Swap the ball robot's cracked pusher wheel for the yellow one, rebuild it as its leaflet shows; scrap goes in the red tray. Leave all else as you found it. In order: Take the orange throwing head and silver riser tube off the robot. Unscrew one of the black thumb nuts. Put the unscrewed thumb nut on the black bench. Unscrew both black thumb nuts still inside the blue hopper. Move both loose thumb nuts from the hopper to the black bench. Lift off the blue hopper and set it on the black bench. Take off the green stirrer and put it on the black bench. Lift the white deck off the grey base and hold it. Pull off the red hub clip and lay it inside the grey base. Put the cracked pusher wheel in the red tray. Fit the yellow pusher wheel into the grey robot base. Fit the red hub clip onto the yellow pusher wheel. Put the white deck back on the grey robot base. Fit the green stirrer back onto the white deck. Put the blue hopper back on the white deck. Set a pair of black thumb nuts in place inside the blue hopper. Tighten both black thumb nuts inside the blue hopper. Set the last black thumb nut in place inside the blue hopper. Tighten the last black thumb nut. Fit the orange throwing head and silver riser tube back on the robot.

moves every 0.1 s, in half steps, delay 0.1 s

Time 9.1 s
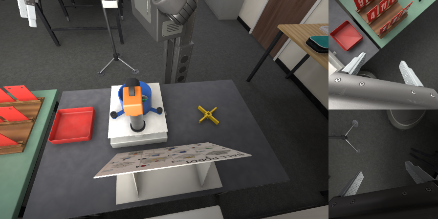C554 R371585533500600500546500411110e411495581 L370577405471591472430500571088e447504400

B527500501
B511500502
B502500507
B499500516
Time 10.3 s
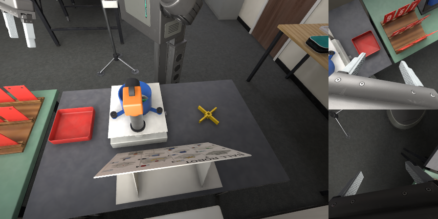C554 R353585490500600500568500427110e380495549 L388576366480591465413500549088e460504383

R501500496 L503500499500498500500 B500500584
L503500499 B500500585
B500500585
B500500585
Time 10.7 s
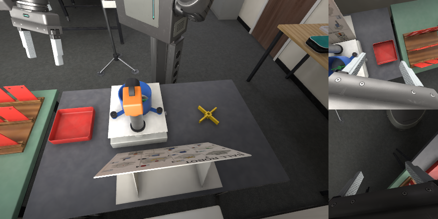C554 R354585460500600500582500443110e367495520 L413577346488591461404500529088e483504377

B500500581
B500500577
R500500500 B500500570
R499500502 B500500565
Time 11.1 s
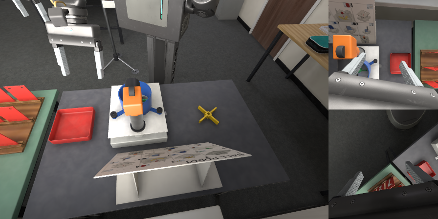C554 R363585428500600500593500463110e361495489 L447577331497591459400500506088e507504377

B500500557
B500500547
R499500504 L497498501 B500500537
B500500527
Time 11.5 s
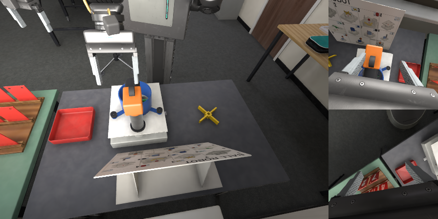C554 R373585407500600500598500479110e361495466 L472577325504591459401499490088e524504381

B500500517
R497500503 L495500502500502500500
hold
L497500501
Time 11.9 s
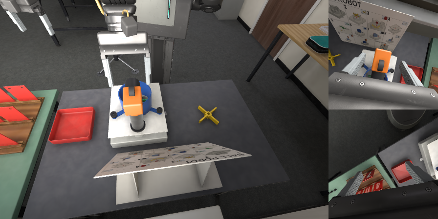C554 R377585400500600500599500485110e362495459 L480577324506591460401499485088e529504383

hold
hold
hold
hold
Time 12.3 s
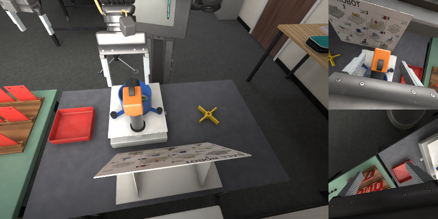C554 R377585401500600500599500485110e362495460 L480577324506591460401500485088e529504383

hold
R497498503
R494494504498502499500
R492490506496502499500
R490488509494504498500
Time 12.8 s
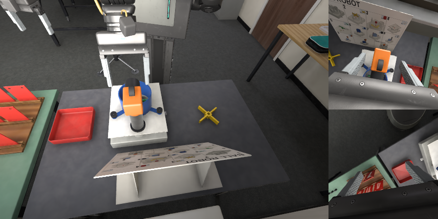C554 R376584401500600500599500484110e362495461 L480577324506591460401500485088e529504383

R488488511494504498500e493502532
R487486514492504497500e493502538
R484484516493504495500e494504542
R483482518491504495500e490510547
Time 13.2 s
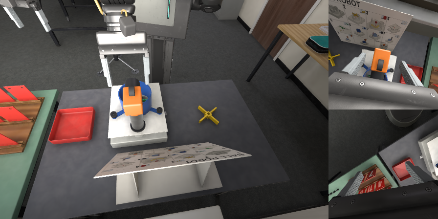C554 R374582403502600496598498482110e360496467 L480577324506591460401500485088e529504382

R483482519491504495500e489514551
R483482519489504494500e485516556
R484484522487504494500e484520558
R484484522488504492500e485524562
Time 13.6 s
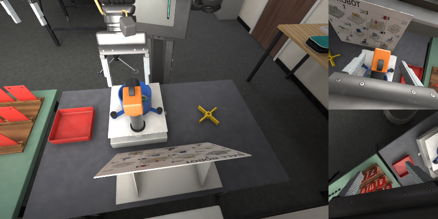C554 R371579406505599489598493480110e358498476 L480577324506591460401499485088e529504383

R485486524486504491500e484532564
R487488525487502489500e482538564
R490490524485502488500e480542563
R492492523485500488500e480548559
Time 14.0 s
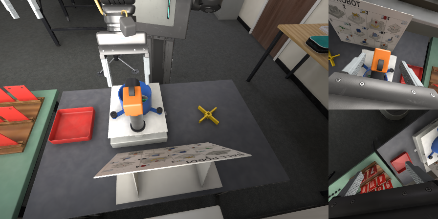C554 R368576411511597480596485478110e355504489 L480577324506591460401499485088e529504383

R495494520483500488500e480554559
R500496517484498486500
R504498514482496485500
R507498511482492485500
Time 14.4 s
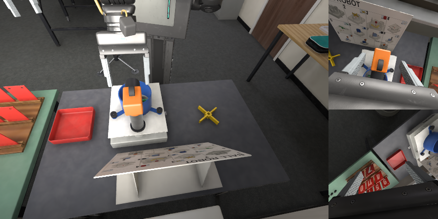C554 R367575415519593470595474481110e351514500 L480577324506591460401499485088e529504382

R510498508482490485500e477572536 L500500500
R516500503482488485500e476576526
R522500499480486485500e475582517
R525498494479484486500e476580509
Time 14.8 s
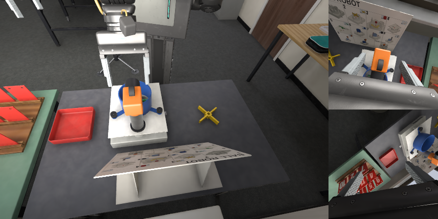C554 R369575416530587460593463490110e347527507 L480577324505591460401499485088e529504382

R529494491479482488500e477576498
R532494488481480489500e478570490
R538490483480478491500e479564480
R540488482479476493500e479562474
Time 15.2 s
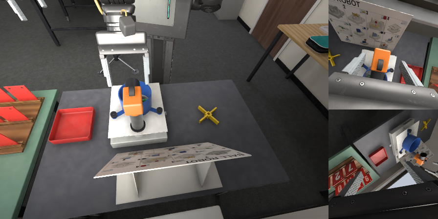C554 R374574415542578453589455506110e342542508 L480577324506591460401499485088e529504382

R541484480480474495500e478554465
R543482481480472497500e481548457
R544478482481472500500e481540451
R546474484480472502500e482532454
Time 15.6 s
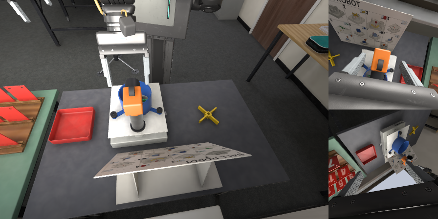C554 R381571411553569451585454527110e338553502 L480577324506591460401500485088e529504383

R546472484480472504500e486524449
R545470486481472506500e487514447
R544468488482472509500e489502445
R544472488486474510500e488492443
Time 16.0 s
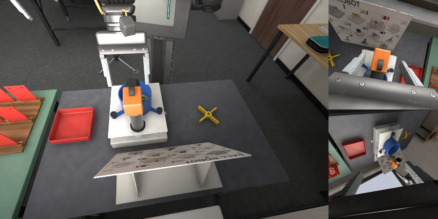C554 R389567408560565453579460546110e335558492 L480577324506591460401500485088e529504382

R550486479492476510500e492482432
R555516464506484513500e494472413
R556550454523492512500e499458404
R552574453535500516500e503450399
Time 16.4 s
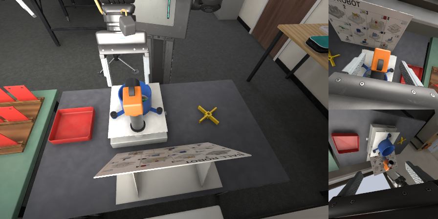C554 R399564404563567459573469561110e333555479 L480576324506591459401500485088e529504382

R544584458538506518500e510448404
R536586468535510521500e519446407
R527580478533512522500e519448422
R517578487528512524500e527446427
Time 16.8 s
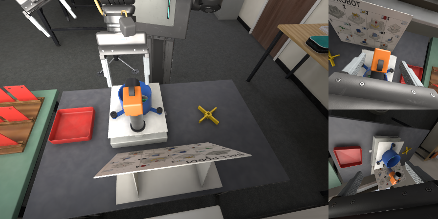C554 R408578396554581475577464552110e335546460 L480577324506591460401500485088e529504383

R508572490525512526500e527450433
R499568496522512527500e529450440
R492562497520512528500e532450443
R487556502518512527500e532452452
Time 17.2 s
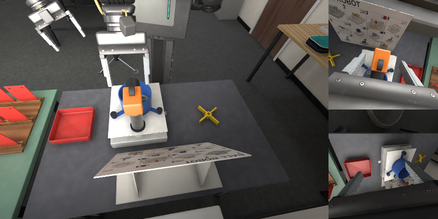C554 R410591394540590486586468541110e340536447 L480577324506591460401500485088e529504383

R480548504514512526500e531456458
R477540505512512525500e530460464
R475534506510512525500e531462466
R475530506507510522500e528466474
